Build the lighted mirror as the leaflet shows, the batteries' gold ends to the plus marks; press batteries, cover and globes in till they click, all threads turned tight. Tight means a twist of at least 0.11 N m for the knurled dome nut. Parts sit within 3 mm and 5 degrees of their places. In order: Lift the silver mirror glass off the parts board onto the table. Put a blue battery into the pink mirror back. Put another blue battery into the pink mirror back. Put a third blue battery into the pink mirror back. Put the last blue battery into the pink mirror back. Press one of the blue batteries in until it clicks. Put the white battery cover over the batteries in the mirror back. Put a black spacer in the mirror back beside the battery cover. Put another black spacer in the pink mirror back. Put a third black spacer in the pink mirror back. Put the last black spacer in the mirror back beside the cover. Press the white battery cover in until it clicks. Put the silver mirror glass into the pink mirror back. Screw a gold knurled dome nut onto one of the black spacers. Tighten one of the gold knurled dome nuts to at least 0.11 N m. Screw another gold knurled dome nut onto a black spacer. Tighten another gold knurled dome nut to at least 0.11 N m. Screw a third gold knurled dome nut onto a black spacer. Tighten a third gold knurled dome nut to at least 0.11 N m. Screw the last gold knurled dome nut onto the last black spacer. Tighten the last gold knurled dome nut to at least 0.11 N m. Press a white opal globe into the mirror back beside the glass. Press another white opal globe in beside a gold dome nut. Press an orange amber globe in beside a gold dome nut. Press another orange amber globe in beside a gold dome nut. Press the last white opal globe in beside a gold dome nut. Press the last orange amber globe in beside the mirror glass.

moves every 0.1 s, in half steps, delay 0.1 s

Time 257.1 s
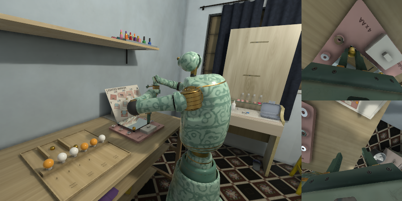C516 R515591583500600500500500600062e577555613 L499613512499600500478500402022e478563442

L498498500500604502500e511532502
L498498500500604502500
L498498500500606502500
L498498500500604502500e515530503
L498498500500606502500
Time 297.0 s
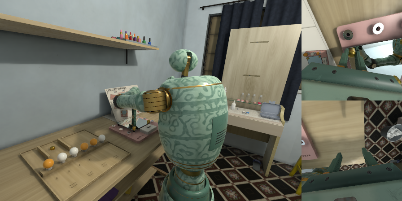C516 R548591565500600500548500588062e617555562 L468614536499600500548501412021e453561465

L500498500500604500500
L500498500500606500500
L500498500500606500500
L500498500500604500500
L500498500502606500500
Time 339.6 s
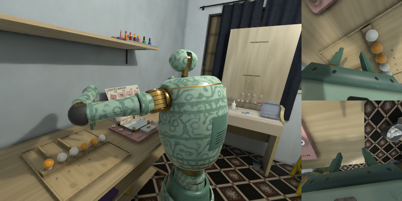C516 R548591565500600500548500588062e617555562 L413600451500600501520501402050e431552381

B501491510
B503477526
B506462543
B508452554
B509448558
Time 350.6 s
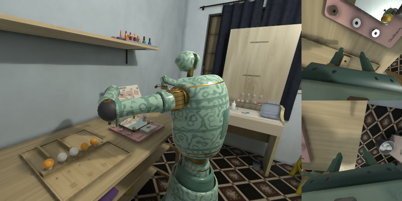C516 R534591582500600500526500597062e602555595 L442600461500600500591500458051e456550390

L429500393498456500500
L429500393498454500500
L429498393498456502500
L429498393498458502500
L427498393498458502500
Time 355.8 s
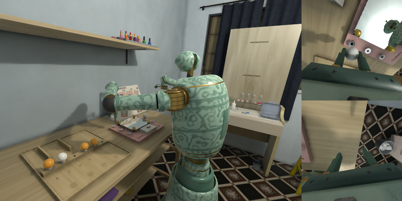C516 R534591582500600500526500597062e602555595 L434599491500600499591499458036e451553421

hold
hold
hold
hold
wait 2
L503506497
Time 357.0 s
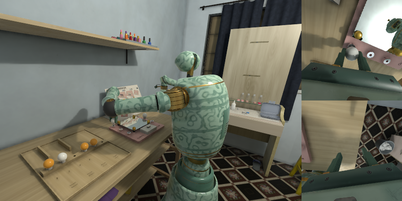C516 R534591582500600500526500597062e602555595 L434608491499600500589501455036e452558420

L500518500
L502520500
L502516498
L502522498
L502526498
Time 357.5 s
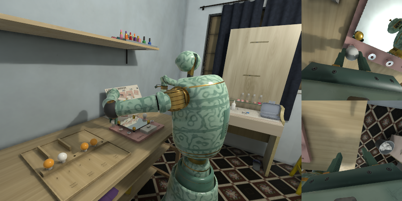C516 R534591582500600500526500597062e602555595 L434611491498600501589502455036e452560420

L502530498
hold
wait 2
L502522498
L502514498
L502508498
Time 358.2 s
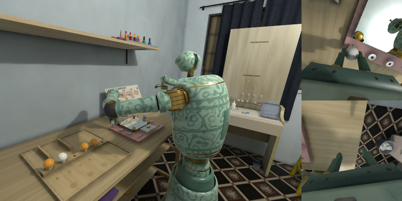C516 R534592582500600500526500597062e602556595 L434611491499600501589501455036e452560420

L502500498
L502498498
L502496498
L502494498
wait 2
L502496498
L502498498500500500512
hold
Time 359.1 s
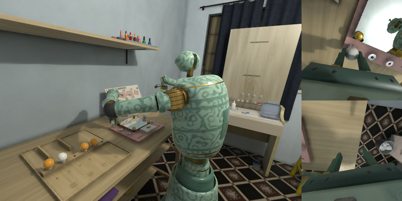C516 R534591582500600500526500597062e602555595 L434611491499600500589501455036e452560420

hold
hold
L500496500
L500484500
L502472500
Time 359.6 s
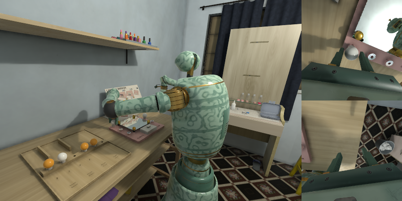C516 R534591582500600500526500597062e602555595 L434610491499600500589501455048e452559420

L502464500
L500464498
L497470488
L494474475
L486484446500498500500
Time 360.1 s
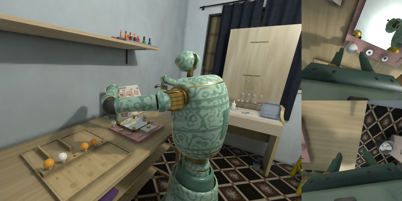C516 R534591582500600500526500597062e602555595 L434602490499600500589501455048e451555419

L478494419500494500500
L471500398500480498500
L469498388500466498503
L470498384500458500500
L470500384498454500500
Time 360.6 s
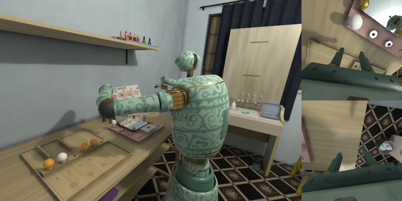C516 R534591582500600500526500597062e602556595 L428601469499600500595501468050e453552400

L468500384498452498500
L468498384500452498500
L468498384500452500500
L468498384498454500500
L472500392498464500500
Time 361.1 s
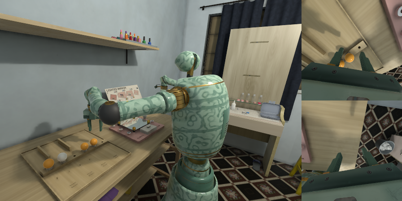C516 R534591582500600500526500597062e602556595 L419601438500600500599500510051e462549378

L475500405500474500500
L481510434500486500500
L490518463
L497514484
hold
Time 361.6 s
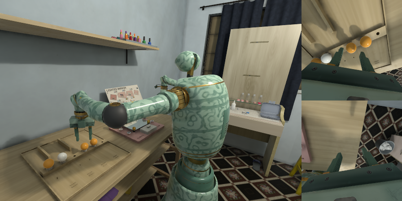C516 R534591582500600500526500597062e602556595 L414603417500600500595500531051e468547369

hold
hold
hold
L500514502
L500528502
L502538500
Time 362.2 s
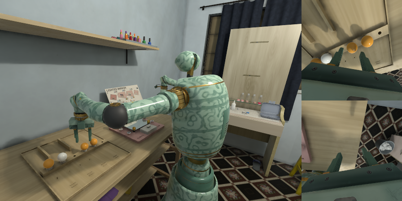C516 R534591582500600500526500597062e602555595 L414604417500600500595500530051e468548369

L502538500
L502532500
L500524500
L500512500
hold
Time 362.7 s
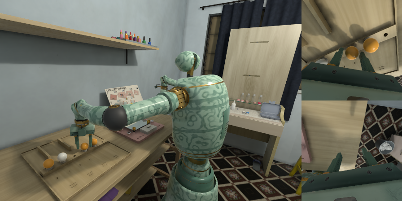C516 R534591582500600500526500597062e602555595 L414613417500600500595500530051e468550369

hold
hold
L502498500500500500460
L502498500500500500460
L500498498500500500460
L500498498500500500490
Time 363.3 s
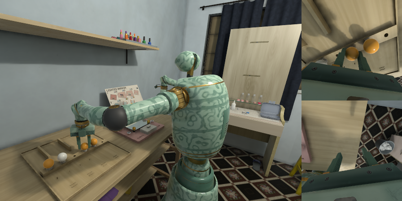C516 R534591582500600500526500597062e602555595 L414614417500600500595500530036e468550369

L502488502500500500490
L506468507500502500490
L513440513500506500500
L522414524500512500500
L539414545500520500500
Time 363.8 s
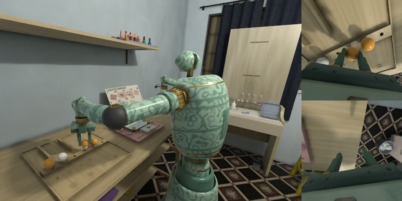C516 R534591582500600500526500597062e602555595 L415607418500600500596500529036e468548369

L562436568500528498500
L579464589500536498500
L587486597500542498500
L589498599502544498500
L592502601502546498500
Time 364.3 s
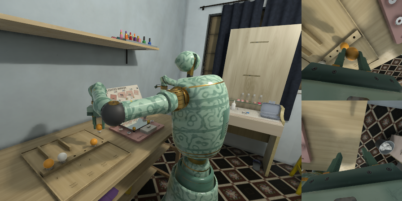C516 R534591582500600500526500597062e602555595 L431593436499600499600501502036e465547373

L592500601502546498500
L590500601500546498500e460504578
L589500599500546500500
L589500599502544500500
L589500599502544498500
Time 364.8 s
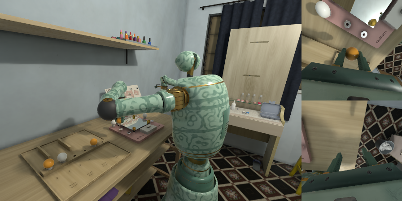C516 R534591582500600501526499597062e602555595 L452593460499600499594500465036e455549391

L589498599502544498500
L592498601502546498500
L589500599502546500500
L589500599502546500500e511514633
L589500599502544500500e523516630
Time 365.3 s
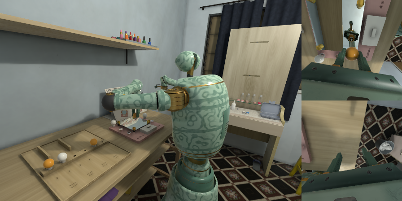C516 R534591582500600501526500597062e602555595 L475593486500600499571500430036e451549423

L590500601502544498500e535514630
L589498599502544498500e546512623
L581510591502540500500e552522607
L573530580502534500500
L551544556502524500500
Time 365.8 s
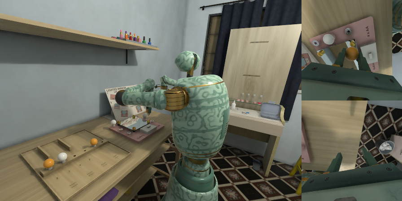C516 R534591582500600500526500597062e602555595 L501594515500600499535499406036e460553456

L524552527504516499500
L505540505504508499500
L498522498
hold
hold
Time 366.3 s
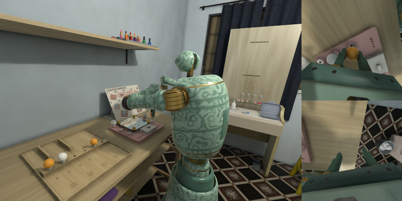C516 R534591582500600500526500597062e602555595 L507604522500600500522500402036e467562463

hold
hold
hold
L500506498498500500500
L500512498497500503500
L500516498
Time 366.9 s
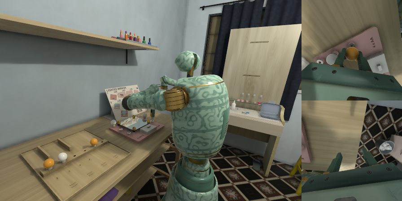C516 R534591582500600500526500597062e602555595 L507605522500600500522500402036e467563463

L500516500
L502518498
L502518498e505524497
L502520500
L502520500
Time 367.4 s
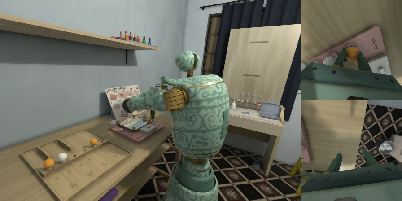C516 R534591582500600500526500597062e602556595 L507610522499600499522499402036e468566463

L500516500
L500522498
L500526498
L500528498
L502528500
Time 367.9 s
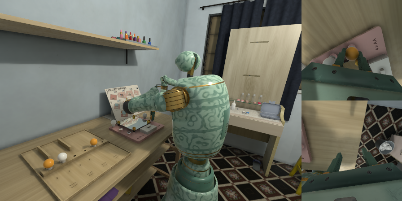C516 R534591582500600501526499597062e602556595 L507611522498600500522500402036e469568462

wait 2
L502522500
L502514500
L502508500
L502500500
L502498500
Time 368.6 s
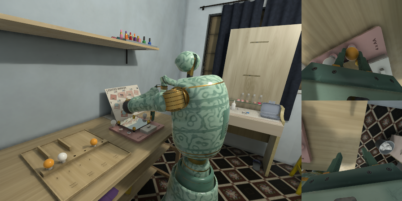C516 R534591582500600500526500597062e602556595 L507611522498600499522500402036e468568463

L502496500
L502494500
hold
hold
hold
L502498500498500500512
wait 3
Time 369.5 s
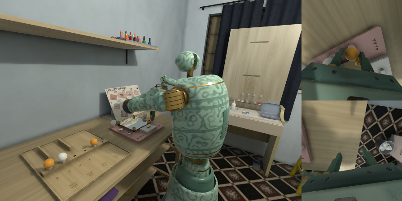C516 R534591582500600500526500597062e602555595 L507611522498600499522499402048e468567463

L500498498
L500484500
L500472500
L500466500
L500464498
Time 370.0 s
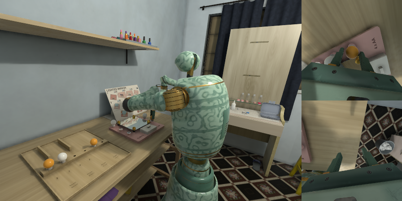C516 R534591582500600500526500597062e602556595 L507608522498600499522499402048e468565463

L492466490
L481472478500496500500e481484478
L459484452500488500500e466494448
L437494430500480498500
L421500413500468498500
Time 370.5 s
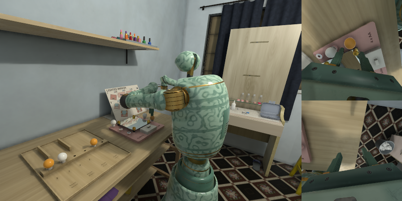C516 R534591582500600500526500597062e602555595 L502600517498600499526499403048e463559459

L416500406500458500503
L412500401498452500500e462492373
L414500400498452500500e474494373
L412500401498452500500e486492372
L413500403498450500500
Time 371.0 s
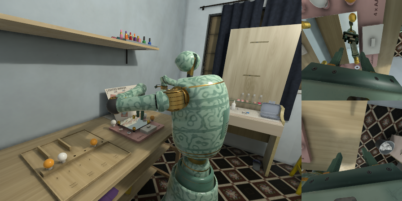C516 R534591582500600500526500597062e602556595 L480600493499600499559500419051e452557427

L413500403500450500500
L413500403500450500500
L411500401498450500500
L413500403498450500500
L411500403498450500500
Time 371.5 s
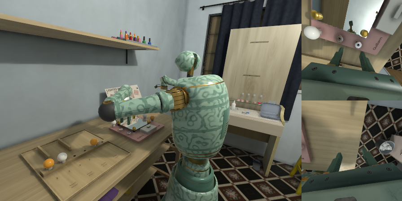C516 R534591582500600500526500597062e602555595 L457600467500600500588499453051e455554395

L411500403500450502500
L413498403500452502500
L415498404498452502500
L419500409498456500500
L427502418498464500500
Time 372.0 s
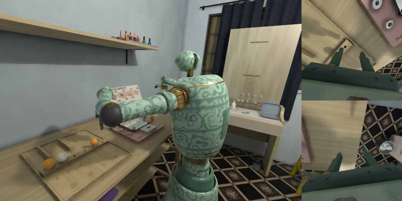C516 R534591582500600500526500597062e602555595 L436600444500600500600500492051e464549375

L448510442500474502500
L470516468500484502500
L486514485
hold
hold
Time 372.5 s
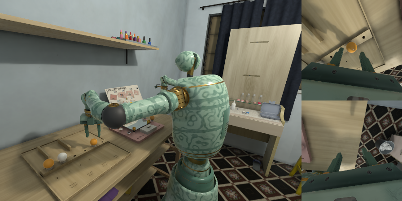C516 R534591582500600500526500597062e602555595 L422603428501600500598499518051e467549371

hold
hold
L500514502
L500530502
L500542502
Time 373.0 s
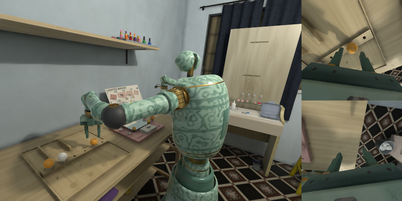C516 R534591582500600500526500597062e602555595 L422605428500600500598500517051e467549371

L500542500
L500534500
L502522500
L502512500
hold
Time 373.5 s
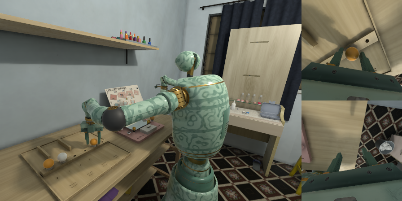C516 R534591582500600500526500597062e602555595 L421614428500600500598500518051e467552372

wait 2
L500498500500500500460
L500498500500500500460
L500498500500500500460
L502498500500500500490
L502488502500500500490
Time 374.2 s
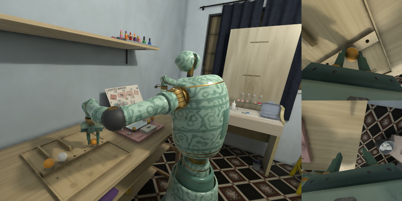C516 R534591582500600500526500597062e602555595 L421614429500600500598500517035e466552372

L504466507500500500490
L508438517500502500500
L515412530500506500500
L524414552500510500500
L539436586500514500500
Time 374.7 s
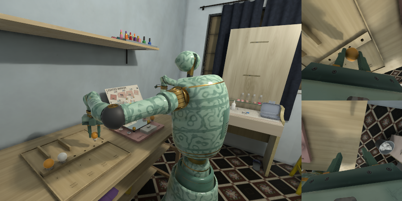C516 R534591582500600500526500597062e602555595 L423602432500600500599500516035e466549373

L551464610500516498500
L553486619500518498500
L556498623500518500500
L558500622502518500500
L558500622502520500500
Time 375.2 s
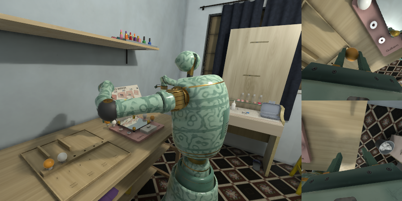C516 R534591582500600500526500597062e602555595 L435593460500600499600500501035e456550391

L556500623502520500500
L556500623500520500500
L556498623502518500500
L555500621502518500500
L555500621502518502500
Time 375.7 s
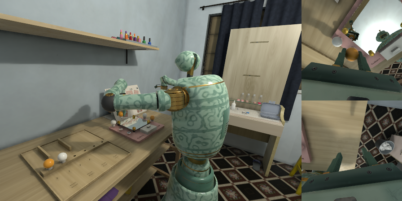C516 R534591582500600501526500597062e602555595 L449593489500600499599500485035e451550421

L556500623502520502500e527508621
L556500623502520500500e537510623
L553500621502520500500e549506620
L553500621502518502500
L552510614502516502500
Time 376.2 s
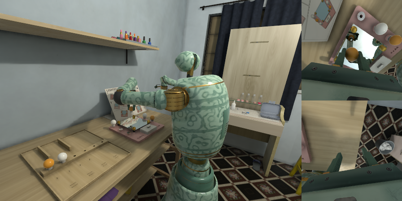C516 R534592582500600500526500597062e602556595 L465594525500600499594499466035e459550454

L544530599504514501500
L530546569504512501500
L513554532502508500500
L502542508502504500500
L498522498
